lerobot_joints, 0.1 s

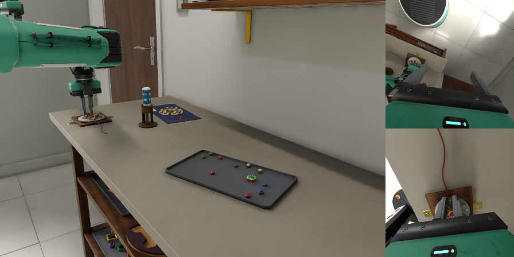R joints 84 -12 -99 61 -92 81 -2, 584 198 823, 1 0 -100, 97 -25 1, 14. L joints 151 72 -129 120 114 -100 44, 427 391 1112, 0 0 -100, 0 100 0, 110. Torso joints 578. Base. Camera -57 -948 1174, 70 64 -32, 67 -74 0
{"right_j1.pos": 84.2, "right_j2.pos": -12.0, "right_j3.pos": -98.9, "right_j4.pos": 60.6, "right_j5.pos": -91.7, "right_j6.pos": 80.5, "right_j7.pos": -2.0, "right_grip.pos": 13, "left_j1.pos": 151.2, "left_j2.pos": 72.2, "left_j3.pos": -128.7, "left_j4.pos": 119.9, "left_j5.pos": 114.2, "left_j6.pos": -99.7, "left_j7.pos": 43.7, "left_grip.pos": 100, "t1.pos": 577.6, "forward.pos": 0.0, "left.pos": 0.0, "turn_left.pos": 0.0}

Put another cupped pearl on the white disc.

{"right_j1.pos": 84.8, "right_j2.pos": -11.7, "right_j3.pos": -98.6, "right_j4.pos": 61.2, "right_j5.pos": -91.4, "right_j6.pos": 81.0, "right_j7.pos": -1.9, "right_grip.pos": 13, "left_j1.pos": 151.2, "left_j2.pos": 72.2, "left_j3.pos": -128.7, "left_j4.pos": 119.9, "left_j5.pos": 114.2, "left_j6.pos": -99.7, "left_j7.pos": 43.8, "left_grip.pos": 100, "t1.pos": 577.7, "forward.pos": 0.1, "left.pos": -0.2, "turn_left.pos": 0.0}
